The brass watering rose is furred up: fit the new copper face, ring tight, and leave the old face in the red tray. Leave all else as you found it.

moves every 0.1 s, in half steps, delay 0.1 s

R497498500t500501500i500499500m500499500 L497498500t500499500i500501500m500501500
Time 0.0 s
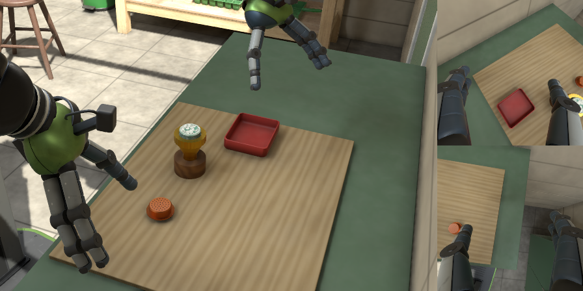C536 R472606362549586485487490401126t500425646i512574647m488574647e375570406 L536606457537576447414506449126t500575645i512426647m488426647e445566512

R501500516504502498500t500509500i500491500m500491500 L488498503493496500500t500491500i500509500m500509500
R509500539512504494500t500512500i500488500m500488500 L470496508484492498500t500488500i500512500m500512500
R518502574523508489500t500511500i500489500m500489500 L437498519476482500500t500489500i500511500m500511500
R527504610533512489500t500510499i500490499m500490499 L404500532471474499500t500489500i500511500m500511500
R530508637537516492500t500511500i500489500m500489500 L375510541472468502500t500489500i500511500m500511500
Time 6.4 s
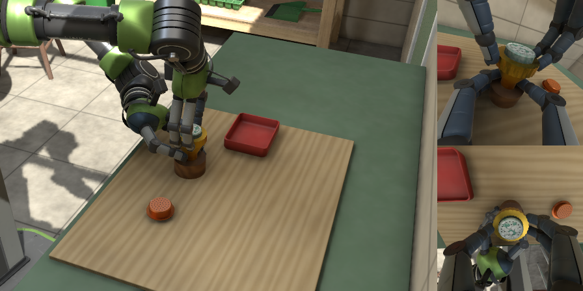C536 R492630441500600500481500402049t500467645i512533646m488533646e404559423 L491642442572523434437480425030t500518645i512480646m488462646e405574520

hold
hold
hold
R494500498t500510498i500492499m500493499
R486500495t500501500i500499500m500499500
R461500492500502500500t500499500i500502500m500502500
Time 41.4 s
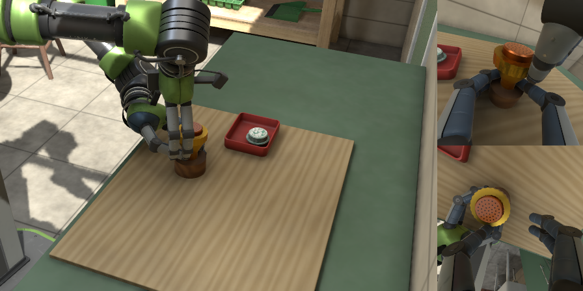C536 R489629437500600496529496404064t500458646i512539646m488539646e409555423 L491641442572523434438479425029t500517644i512480647m488461646e406574520

R523498533t500500499
R502498514t500498499i500495500m500495500
Rt500496500i500495500m500496500
Rt500507500i500497500m500498500
Rt500515498i500494499m500494499
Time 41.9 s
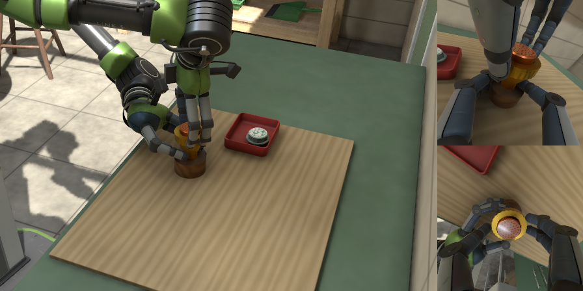C536 R492629442500600496534496406056t500460645i512533646m488533646e414552425 L491642442572523434437479425029t500518644i512481646m488462646e405574521

Rt500522496i500489498m500489498
Rt500520495i500486497m500486497
R497498500498516499500t500519495i500484496m500484496
R496498499500548497500t500522495i500481496m500481496
R496498499499576494500
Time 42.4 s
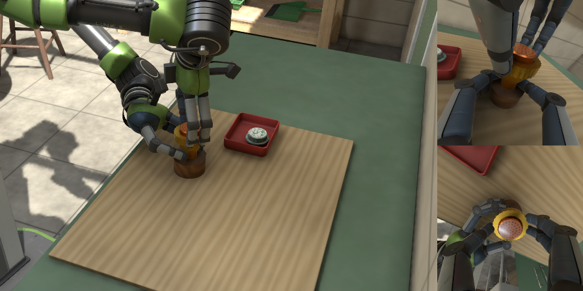C536 R492629442499600495526495404050t500466644i512533646m488532646e413553425 L491642442572523434437479425029t500518644i512482646m488462646e405574521

R496498499500594493500
R496498499501590496500m500482496
R496498499501578496500
R497498500501562496500
R497498500501554496500
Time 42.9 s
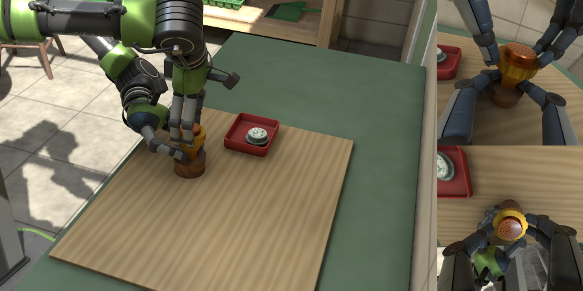C536 R492629442499600495467495406049t500465645i512532646m488532646e401561425 L491642442572523434437479425029t500518644i512482646m488462646e405574520

R497498500501552496500
R496498499500550497500
R496498499500550497500
R497498500500550497500
R497498500501550496500
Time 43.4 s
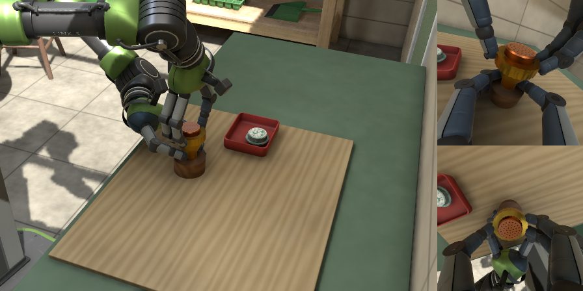C536 R492629442499600495435496424049t500466645i512532646m488532646e395564426 L491642442571523434437479425029t500518644i512482646m488462646e405574520

R497498500501550496500
R496498499501550496500
R497498500500552497500
R497498500500542497500
R497498500500526497500
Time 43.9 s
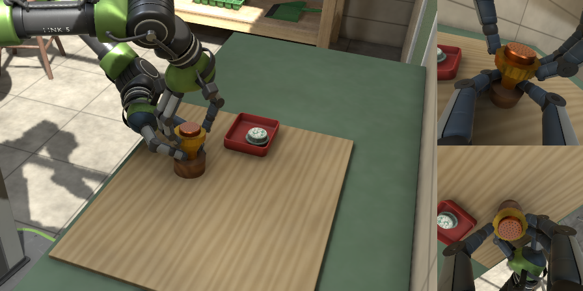C536 R492629442499600496413497451049t500466645i512532646m488532646e391566427 L491642442572523434437479425029t500518644i512481646m488462646e405574520

hold
hold
hold
R497498500500502500500t500517496i500486497m500486497 Lt500486495i500515494m500516498
Rt500506499i500495499m500495499 Lt500495498i500505498m500506499
Rt500499500i500501500m500501500 Lt500501500i500499500m500499500
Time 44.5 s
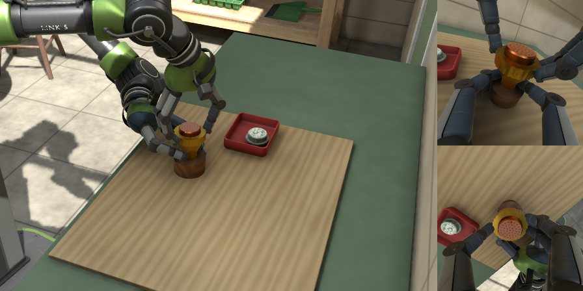C536 R492629442500600495410498456050t500465645i512532646m488532646e390566427 L491642442571523434437479425029t500518644i512481646m488462646e405574520

R496494499500498500500t500498500i500502500m500502500 Lt500502500i500498500m500498500
R496476499503492500500t500497500i500503500m500503500 Lt500503500i500497500m500497500
R493454495505484496500t500496500i500504500m500504500 L498498499501500498500t500504500i500497500m500497500
R480430480508478486500t500489500i500512500m500511500 L497498500500500500500t500519500i500483500m500488500
R460420464511474474500t500491500i500510500 L496498502t500527500i500477500m500484500
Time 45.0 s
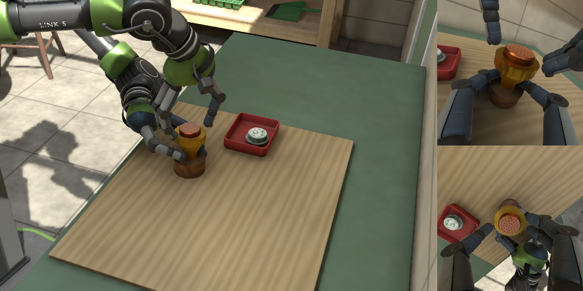C536 R492625442501600497413499451058t500461645i512536647m488536646e390566427 L491641442571522434437479425038t500522645i512477647m488458646e405574520

R436428445513476460500 L481492513t500522500i500481500m500489500
R423444435513480450500 L466482530t500511501m500497500
R416458428512484445500 L451466556505500503500m500503500
R413466426512488442500 L445452577511502505500t500499500m500506500
R413470426512488442500 L463438587522506511500t500499500m500507500
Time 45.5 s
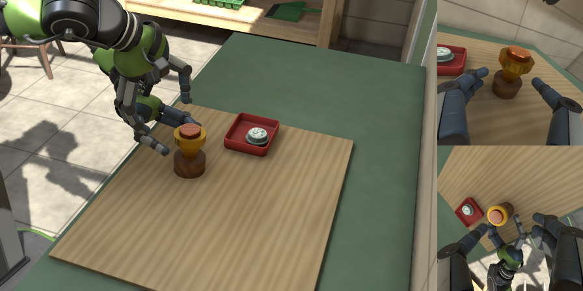C536 R478611429535593509428533439075t500453645i512545647m488545646e360574422 L485637449571525434437480425076t500546646i512456647m488448647e394573525

R417472426512490442500 L487432587531508515500m500507500
R429476435510492448500 L511430581539508518500m500506500
R443480445509494457500 L522432579542506520500
R464488464505496472500 L529434577544506521500
L530436575542506520500
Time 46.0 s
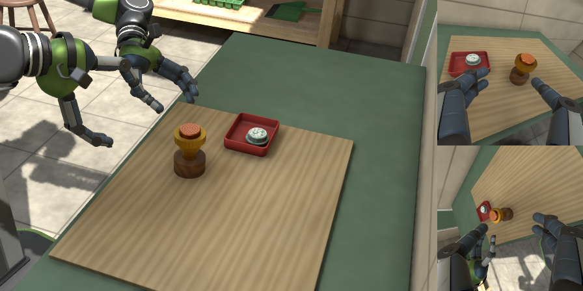C536 R465606417562577517446557438075t500453645i512545646m488545646e342573427 L484625465563547438435490425072t500545646i512456647m488455647e381570523

R493498495501500496500 L527442566539506518500
L521452554531506515500
L514468535520504510500
hold
hold
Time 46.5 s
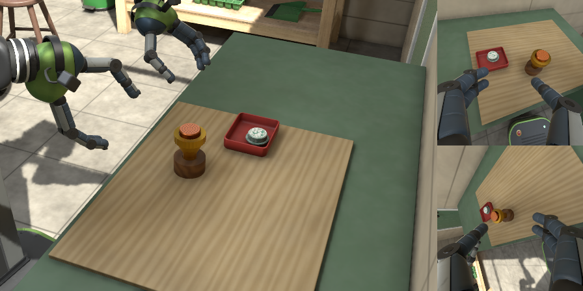C536 R464606416565574518448560439075t500453645i512545646m488545646e340573429 L489615477555567449432500427072t500545646i512456647m488456647e384571519

hold
hold
R509502509497492505500t500502500i500499500m500499500 L492510487492498497500t500498500i500502500m500502500
R519506518490484510500 L487524474484498491500t500494500i500505500m500505500
R535510530483472520500 L477544457473494486500t500498500i500502500m500502500
R544514539477464525500i500499500 L472554443466494483500t500501500i500499500m500499500
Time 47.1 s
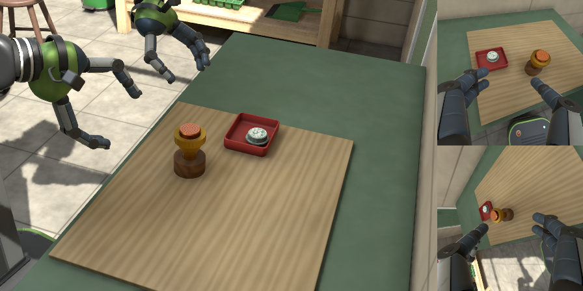C536 R466607418561577519450556434073t500455645i512545646m488545646e344573427 L488617474557563447433498426066t500542646i512458647m488458647e382570520

R552514544474458530500 L466562437460492481500i500498500m500498500
R554514548472456532500 L466564434458492480500
R554514548474454533500 L467568432458490480500
R554514551474454533500 L475570428460490481500
R554516551474454533500 L499568423466492483500
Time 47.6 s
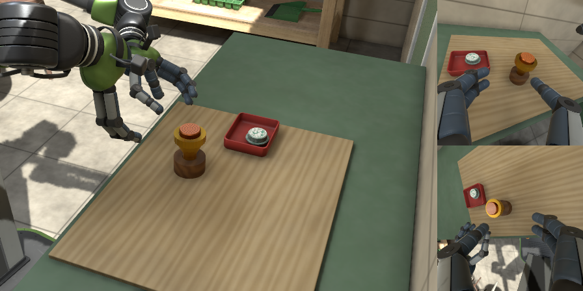C536 R476611427537591518464532413072t500455645i512544646m488544646e368573420 L482630460567538436436485425069t500544646i512457647m488457647e383570525

R554516551472454532500 L524562419473494486500
R556520549474454530500 L542546424484496491500
R556528549474454530500 L547532438t500496500i500504500m500504500
R550544548475458529500 L540520455t500495500i500505500m500505500
R543558543477462525500 L528512471
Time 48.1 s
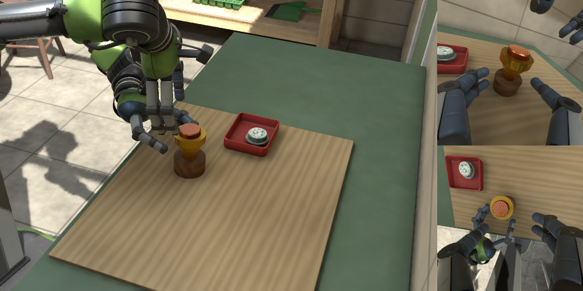C536 R487615436513599509487511401072t500455645i512544646m488544646e391566420 L487640446572522434437479425069t500544646i512458647m488457647e399573523

R525562530484474518500 L514506483t500495500i500505500m500505500
R511558515 Lt500495500i500505500m500501500
R499546504 Lt500495500i500505500
R496534499t500503500i500497500m500497500 L497498498501500498500t500495500i500505500
R497518498501502498500t500506500i500496500m500496500 Lt500495500i500505500
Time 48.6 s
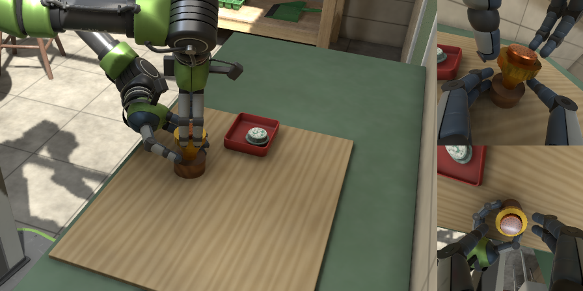C536 R492628442499600500504500400072t500455645i512544647m488544646e408556423 L491641442572523434437479425055t500535646i512466647m488461647e405574521

Rt500504500 L497498498500500500500t500495500i500505500
R498500499501504498500t500510500i500490500m500490500 Lt500495500i500505500m500501500
Rt500505500i500489500m500490500 L498498499500502500500t500495500i500505500m500501500
Rt500505500i500495500m500495500 Lt500494500i500505500m500501500
Rt500504500i500495500m500495500 L498498499500500500500t500494500i500505500
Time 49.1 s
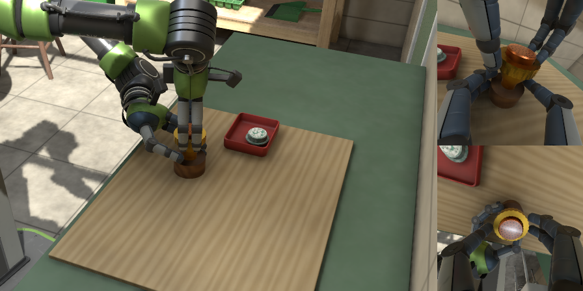C536 R492630442500600500503500400054t500464645i512535647m488535646e408557423 L491641442571523434437479425045t500528646i512472647m488460647e405574520

Rt500509499i500495499m500495499 Lt500494500i500505500m500501500
Rt500518496i500487497m500487498 Lt500494500i500505500
Rt500525492i500480495m500481495 Lt500494500i500505500m500501500
Rt500524493m500481496 Lt500499500i500505500m500501500
Ri500480495m500480495 Li500506500
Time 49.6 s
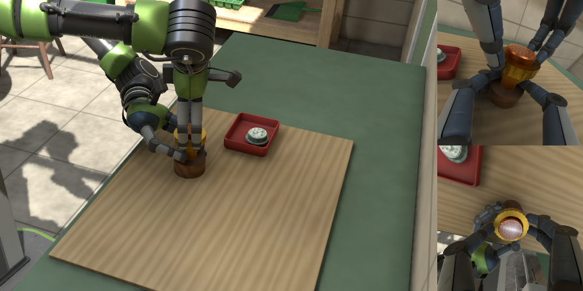C536 R492630441500600500502500400049t500467644i512534646m488534646e408557423 L491641442571523434437479425034t500521646i512479647m488460647e405574521

Rt500522494i500480496m500481496 Lt500493498i500504499m500504500
R497498500500508500500i500481496 Lt500483494i500510496m500512499
R497498500500526500500t500521495 Lt500475489i500516493m500519497
R496498499500542500500 L497498500t500475488i500519492m500521496
R497498498500552500500m500482496 Li500520492m500521496
R497500498500556500500
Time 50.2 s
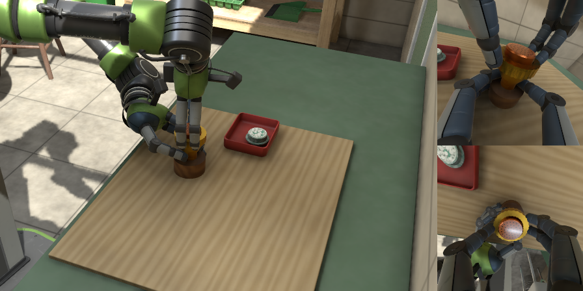C536 R492630442500600500488500401050t500467645i512533646m488533646e404559423 L491642442571523434437479425029t500517645i512480647m488461647e405574520

R497500498498558499500 Lt500478490
R497500498498552499500 Lm500522496
R497498500500488500500 L497498500500500500500
hold
hold
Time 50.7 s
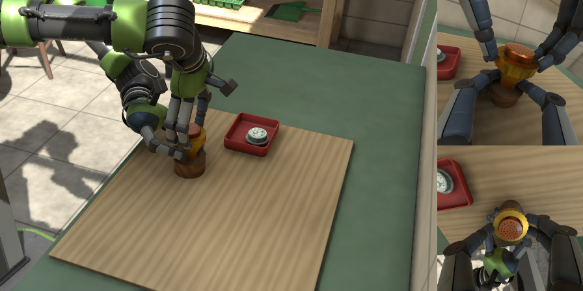C536 R492630442500600500465500406049t500466645i512533646m488533646e402561424 L491642442571523434437480425029t500517644i512480647m488461647e406574520

hold
hold
R497498500500518500500
R497498500500532500500
R497498500500532500500
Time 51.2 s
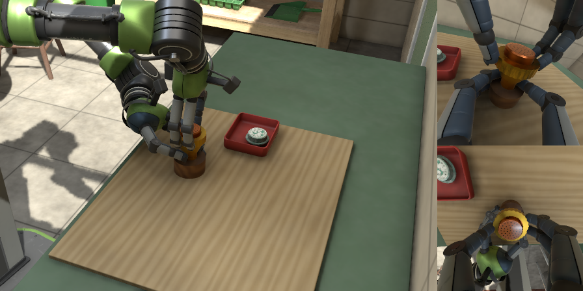C536 R493630442499600500468500405049t500466645i512533646m488533646e401561424 L491642442571523434437480425029t500517644i512480647m488461646e405574521

hold
hold
Lt500479491i500521491
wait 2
R497498500501502498500t500511498i500491499m500491499 Lt500489496i500511496m500511498
Rt500501500i500499500m500499500 L498498499501500498500t500499500i500500501m500500501
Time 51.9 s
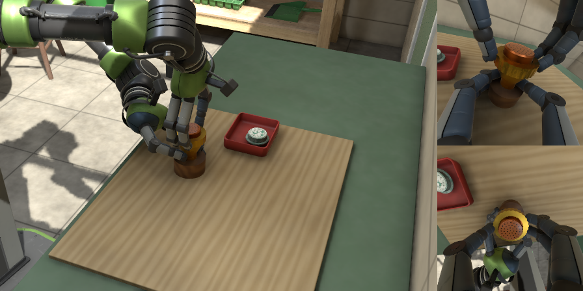C536 R493630442499600500459500409050t500466645i512533646m488533646e400562424 L491642442571523433436480425029t500517644i512480647m488461647e405574520

Rt500498500i500501500m500501500 L498498499500498500500t500502500i500498500m500499500
R498496499500500500500t500497500i500502500m500503500 Lt500503500i500498500m500498500
R497478498500498500500t500497500i500503500m500504500 L500498500t500504500i500497499m500497500
R495456497500496497500t500492500i500508500m500508500 L500498500500500500500t500513500i500488499m500492500
R478432482503494485500t500490500i500510500m500510500 Lt500525500i500480499m500485500
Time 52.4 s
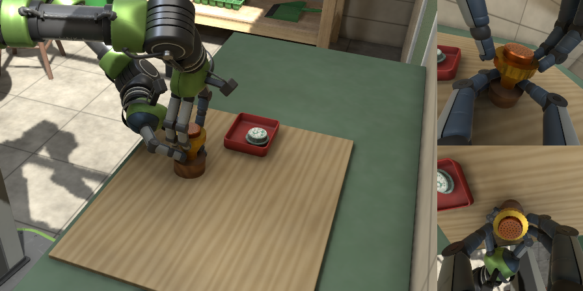C536 R493628441500600500459500409057t500463645i512536647m488537647e399562424 L491642442572523434437480425037t500521644i512476647m488458647e405574521

R458420465507492473500 L493498503t500527500i500481499
R435426446512494459500 L481490513497500500500t500516501m500493500
R422440434513494450500 L465482529499500502500t500505501i500494500m500500499
R413456428515496444500 L452466554505500503500m500504499
R413466428516496443500 L447452575513502506500m500506499
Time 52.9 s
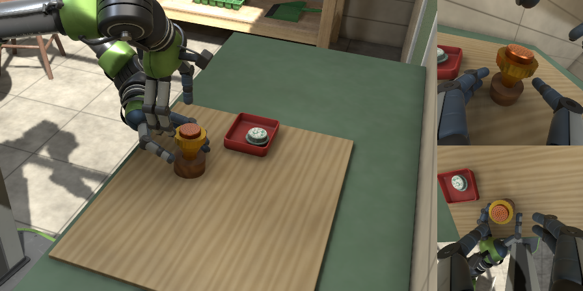C536 R485615435519598506464512408075t500453645i512545647m488545647e381570421 L489640443571523434437479425078t500546645i512457646m488445647e402574522

R413470428516498443500 L463438587523504509500m500506500
R417472431515498444500 L486430588531506515500m500507500
R429476437512498449500 L510428583539508518500
R444480448510498458500 L523432578542508520500m500504500
R464488467507500473500 L527434576544508521500
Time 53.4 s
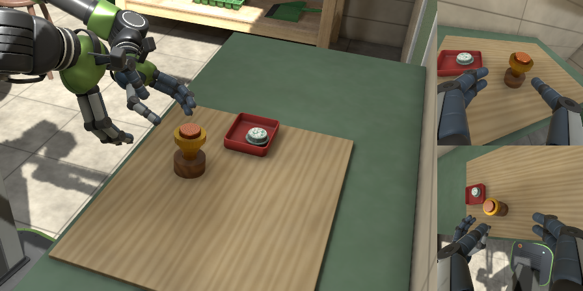C536 R467608419558580517477536410075t500453645i512545647m488546647e349574425 L483627461565542437435488425073t500545646i512456647m488454646e381570523

L529436573542506520500
L527442566539506518500
L522452555531504515500
L513468536520504510500
hold
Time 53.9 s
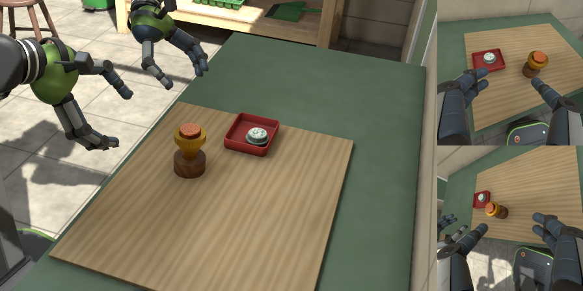C536 R464607416564574519480540411075t500453645i512545647m488546647e347573426 L489616475556565448432500426072t500545646i512456647m488456646e384571520

hold
hold
hold
hold
hold
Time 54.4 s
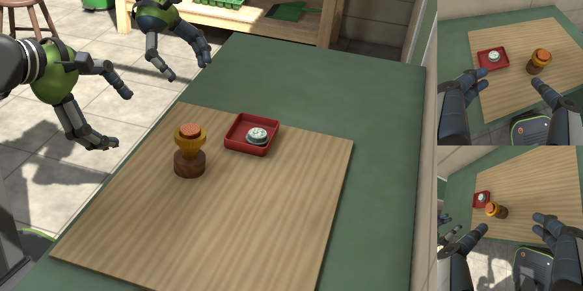C536 R464607416564574519480540411075t500453645i512545647m488546647e347573426 L489615477555567450432501427072t500545646i512456647m488456646e385571520

hold
hold
hold
hold
hold
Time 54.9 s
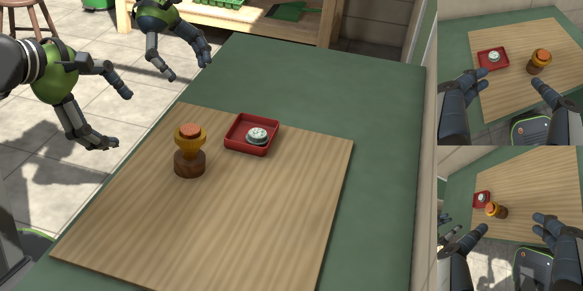C536 R464607416564574519480540411075t500453645i512545647m488546647e347573426 L489615476555567450432501427072t500545646i512456647m488456646e385571520

done
